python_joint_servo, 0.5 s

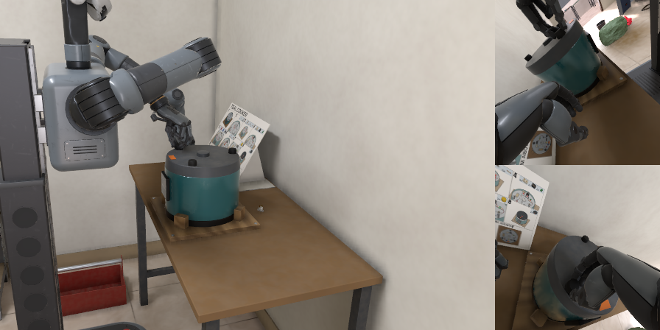R joints 114 11 -88 114 87 -99 156, 357 152 235, 0 0 -100, 84 -54 0, 14, tips 12 29 123, 25 62 124, 6 58 122, -14 43 56. L joints 60 104 -84 120 134 -44 -79, 409 329 115, 1 0 -100, -17 99 0, 29, tips 17 -24 123, 26 -70 125, 6 -69 124, -13 -40 67. Torso joints 609. Base. Camera 5 -1300 682, 36 87 -33, 93 -37 5
right.servo_j([1.985, 0.194, -1.542, 1.987, 1.517, -1.724, 2.731])
right.gripper.move(0.014)
right.move_thumb(0.012, 0.029, 0.123)
right.move_index(0.025, 0.062, 0.124)
right.move_middle(0.006, 0.058, 0.122)
right.move_ring(-0.014, 0.043, 0.056)
left.servo_j([1.050, 1.824, -1.472, 2.093, 2.347, -0.772, -1.374])
left.gripper.move(0.029)
left.move_thumb(0.017, -0.024, 0.123)
left.move_index(0.026, -0.070, 0.125)
left.move_middle(0.006, -0.069, 0.124)
left.move_ring(-0.013, -0.040, 0.067)
torso.move(0.609)
base.move(0.000, 0.000, 0.000)

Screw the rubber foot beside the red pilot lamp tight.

right.servo_j([1.984, 0.190, -1.542, 1.977, 1.520, -1.727, 2.739])
right.gripper.move(0.018)
right.move_thumb(0.012, 0.027, 0.123)
right.move_index(0.025, 0.064, 0.124)
right.move_middle(0.006, 0.060, 0.122)
right.move_ring(-0.013, 0.043, 0.056)
left.servo_j([1.050, 1.823, -1.472, 2.091, 2.348, -0.773, -1.375])
left.move_index(0.026, -0.069, 0.125)
